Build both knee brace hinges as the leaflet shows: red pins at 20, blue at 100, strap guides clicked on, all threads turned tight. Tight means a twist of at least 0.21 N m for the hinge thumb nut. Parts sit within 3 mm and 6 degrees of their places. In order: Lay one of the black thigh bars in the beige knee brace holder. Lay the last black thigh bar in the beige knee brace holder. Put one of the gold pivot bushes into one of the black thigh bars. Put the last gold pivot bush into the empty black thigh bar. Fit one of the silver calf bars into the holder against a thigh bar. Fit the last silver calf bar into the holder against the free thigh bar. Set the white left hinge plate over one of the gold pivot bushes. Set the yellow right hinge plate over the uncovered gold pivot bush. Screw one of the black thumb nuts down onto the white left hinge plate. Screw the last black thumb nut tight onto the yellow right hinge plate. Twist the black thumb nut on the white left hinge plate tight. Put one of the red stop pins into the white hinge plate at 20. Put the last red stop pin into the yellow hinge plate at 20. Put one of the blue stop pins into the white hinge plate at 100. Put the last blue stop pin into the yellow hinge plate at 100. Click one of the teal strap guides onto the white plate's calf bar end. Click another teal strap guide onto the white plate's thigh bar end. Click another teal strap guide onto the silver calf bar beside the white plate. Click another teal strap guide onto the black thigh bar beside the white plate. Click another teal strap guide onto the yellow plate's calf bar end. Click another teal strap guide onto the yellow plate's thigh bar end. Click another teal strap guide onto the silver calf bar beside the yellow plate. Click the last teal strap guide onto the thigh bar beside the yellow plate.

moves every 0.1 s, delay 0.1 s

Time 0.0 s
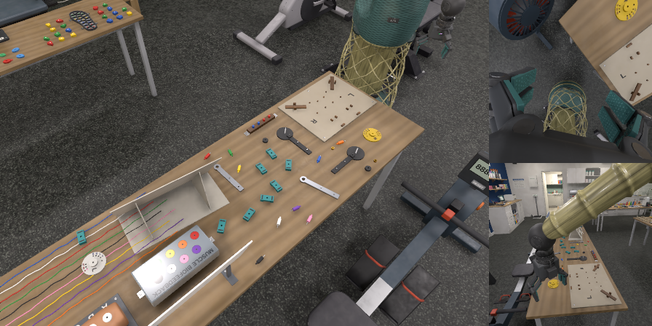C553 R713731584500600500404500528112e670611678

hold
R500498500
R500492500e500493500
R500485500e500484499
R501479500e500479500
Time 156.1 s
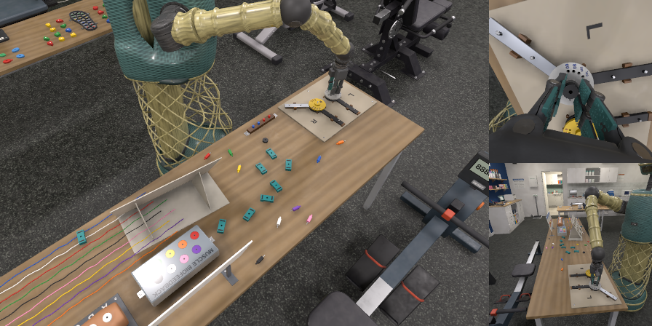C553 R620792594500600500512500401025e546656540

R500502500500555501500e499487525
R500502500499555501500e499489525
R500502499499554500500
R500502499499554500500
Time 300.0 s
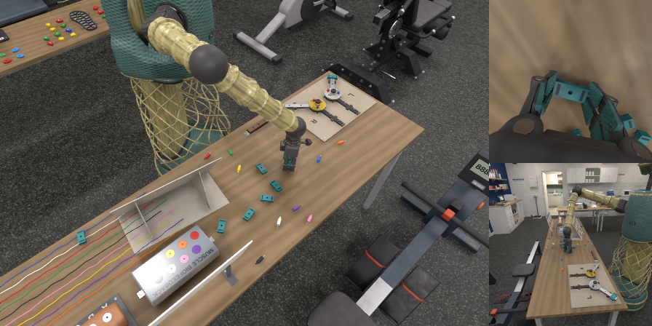C553 R551800479500600500489500401055e473653458

R513459513500503500500e495480506
R521464521500506500500e508481513
R532475531500508500500e524486520
R541486538500509500500e537493526
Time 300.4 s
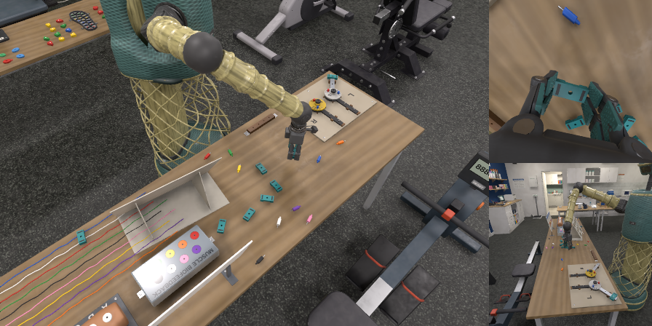C553 R557784484501600500484500401055e472644461

R544494541500510500500e544498531
R545499543500511500500e544502533
R545499543500511499500e543505534
R545499543500510499500e540506534
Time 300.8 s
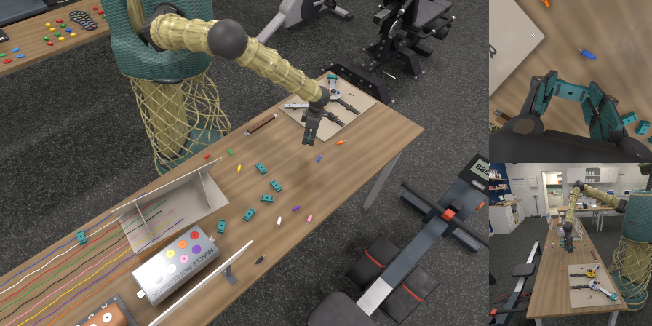C553 R576780501500600499469499405055e490643474

R545500543500510499500e539507536
R545500543500511499500e538509537
R545500543500511499500e535511537
R545500542500511499500
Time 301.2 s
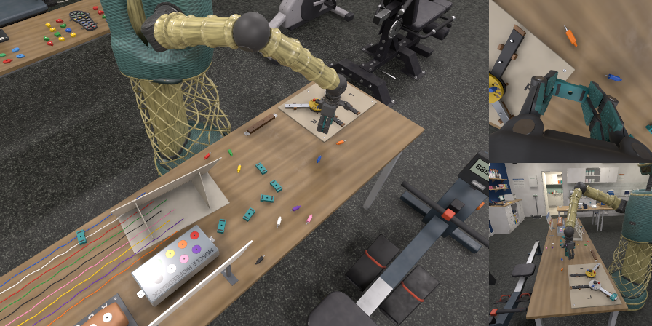C553 R596780520500600499454499411055e508646490

R545500542500511499500
R545499542500510499500e531518540
R545499543500510499500
R545500542500511499500
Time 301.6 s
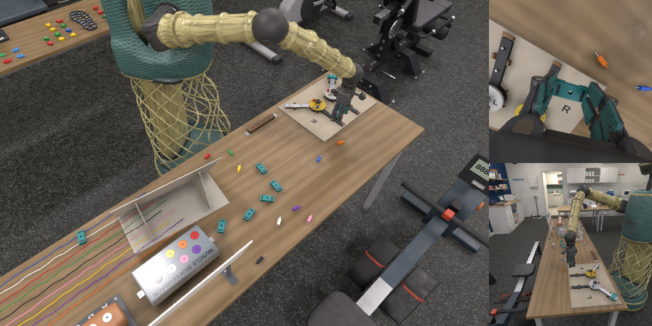C553 R617780538500600499440499420055e523653507

R545500542500511499500
R543502540500510499500e523530542
R535508533500508499500
R526517523500506499500
